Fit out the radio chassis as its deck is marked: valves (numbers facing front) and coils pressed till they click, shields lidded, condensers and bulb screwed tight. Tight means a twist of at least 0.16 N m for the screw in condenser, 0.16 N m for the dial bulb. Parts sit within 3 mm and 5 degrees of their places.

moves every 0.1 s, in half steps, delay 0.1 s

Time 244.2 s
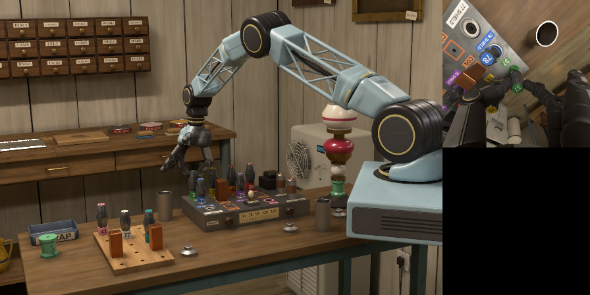C512 R474632741492600503408491539024t500477674i530608670m500524678r470608670e534510652

Rt500500499m500500499
Rt500496500i500501499m500504500r500501499
Rt500493501i500508494m500505500r500509494
Rt500491501i500511492m500505500r500509493
R500494498t500494501i500510492r500511492
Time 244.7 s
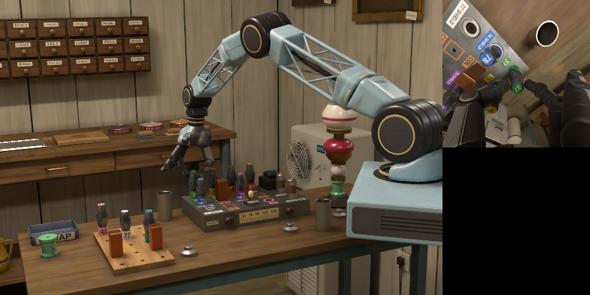C512 R474632741492600503408491539034t500472675i530611668m500528678r470614666e534510652

R498482496t500493501i500506495m500504500r500510492
R487468489500496500500t500492501i500505496m500507500r500508493
R470456474500490500500
R447460455500484498500i500507494r500502498
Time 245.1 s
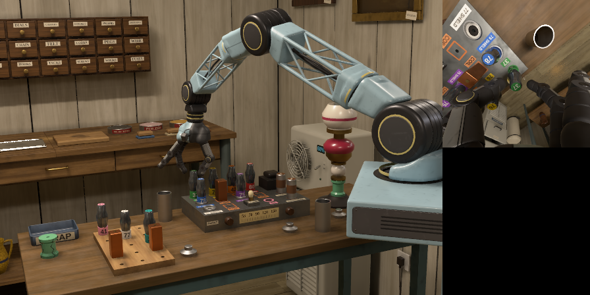C512 R471627739492600503407491536048t500464676i530616665m500535678r470621660e534507649

R426478437500476498500i500505496r500505496
R413500426498472498500i500505496
R407512420498470498500r500503497e456516465
R407512420500470498500i500505496
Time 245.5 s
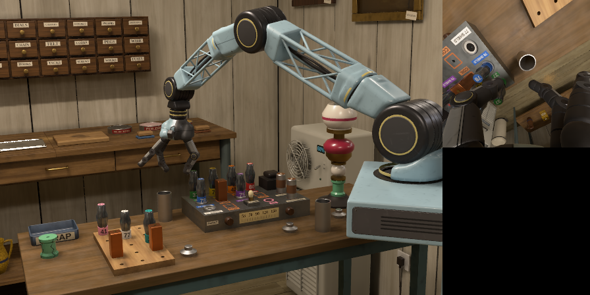C512 R455625725493600501402493518051t500462676i530621661m500536678r470625657e528507643

R402510418500470500500i500504496
R404512418500470500500
R407512420500470500500
R404512418502470498500
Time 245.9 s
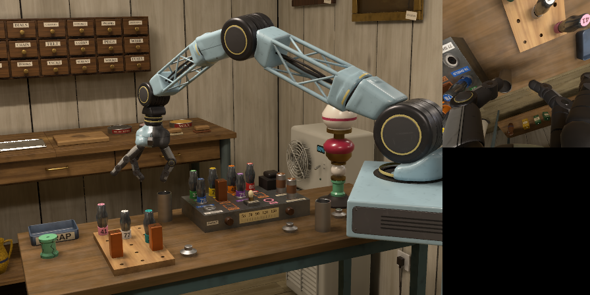C512 R435627708493600499400493497051t500462676i530624657m500536678r470625657e519512636

R404512418500470498500
R404512418500470500500
R409512422500470500500
R415510425500472500500
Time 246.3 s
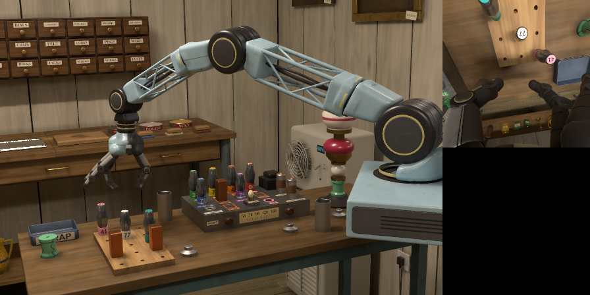C512 R416629691495600498403494476051t500462676i530624657m500536678r470625657e510521630

R426514437500476500500
R443514452500482500500
R462512468500488500500
R479506481
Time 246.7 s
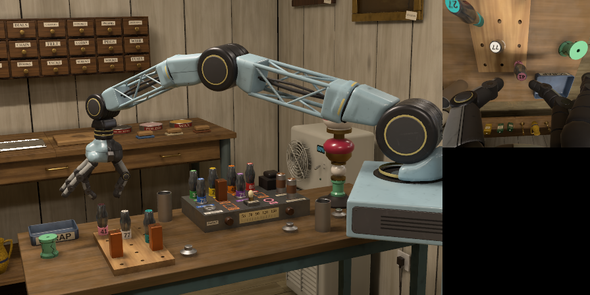C512 R404632680496600498407495463051t500462676i530624657m500536678r470625657e504531626

R491504493500498502500
hold
hold
hold
